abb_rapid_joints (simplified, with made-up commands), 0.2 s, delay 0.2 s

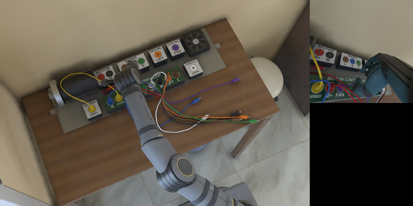R joints -43 62 -63 52 33 60 38, 655 117 143, -4 6 -100, 83 -56 -6, 9, tips 14 24 91, 15 55 91, 6 36 63. Torso joints 493. Base. Camera 89 265 1424, 32 -13 -94, -41 -91 -1
MoveAbsJ [-42.5,61.8,-62.8,51.9,33.1,60.0,37.9], v10, fine, tool0;
g_MoveTo 9.1;
Set_thumb [14.5,23.9,90.9];
Set_index [14.8,54.8,91.5];
Set_middle [5.6,36.4,62.7];
Set_torso [492.7];
Set_base [0.0,0.0,0.0];

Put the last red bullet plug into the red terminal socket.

MoveAbsJ [-38.8,67.1,-62.4,44.6,36.7,66.4,58.6], v150, fine, tool0;
Set_thumb [14.4,24.0,90.9];
Set_index [14.8,54.7,91.5];
Set_middle [5.6,36.4,62.0];
